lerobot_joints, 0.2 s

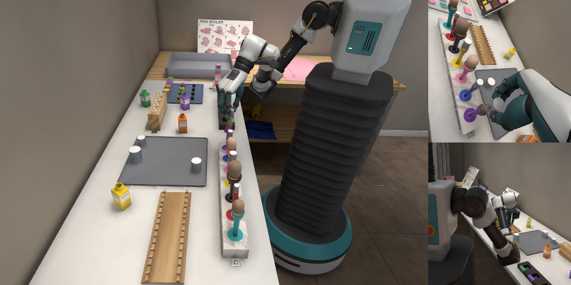R joints 12 26 130 15 -102 27, 436 -328 200, 2 0 -100, 97 -26 2, 19, tips 14 29 124, 24 62 126, 6 63 125, -10 43 56, -22 42 51. Torso joints 375. Base. Camera 1169 5 620, -72 -39 -57, -49 87 3
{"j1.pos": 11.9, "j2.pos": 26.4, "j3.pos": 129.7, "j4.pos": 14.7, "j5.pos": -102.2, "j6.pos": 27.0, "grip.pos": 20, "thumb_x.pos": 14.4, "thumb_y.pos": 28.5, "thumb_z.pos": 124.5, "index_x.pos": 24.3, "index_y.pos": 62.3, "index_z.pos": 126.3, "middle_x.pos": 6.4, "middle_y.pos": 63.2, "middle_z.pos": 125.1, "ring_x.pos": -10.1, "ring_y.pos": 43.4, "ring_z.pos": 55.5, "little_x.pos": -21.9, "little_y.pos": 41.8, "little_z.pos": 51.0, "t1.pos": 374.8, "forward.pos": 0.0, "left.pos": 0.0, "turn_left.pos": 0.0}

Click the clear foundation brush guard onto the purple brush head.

{"j1.pos": 10.3, "j2.pos": 27.7, "j3.pos": 128.8, "j4.pos": 16.5, "j5.pos": -99.2, "j6.pos": 28.9, "grip.pos": 5, "thumb_x.pos": 16.9, "thumb_y.pos": 44.3, "thumb_z.pos": 120.2, "index_x.pos": 22.4, "index_y.pos": 52.3, "index_z.pos": 123.2, "middle_x.pos": 6.0, "middle_y.pos": 57.5, "middle_z.pos": 122.7, "ring_x.pos": -10.2, "ring_y.pos": 43.7, "ring_z.pos": 55.3, "little_x.pos": -21.2, "little_y.pos": 40.9, "little_z.pos": 51.8, "t1.pos": 374.8, "forward.pos": -0.1, "left.pos": 0.0, "turn_left.pos": 0.0}
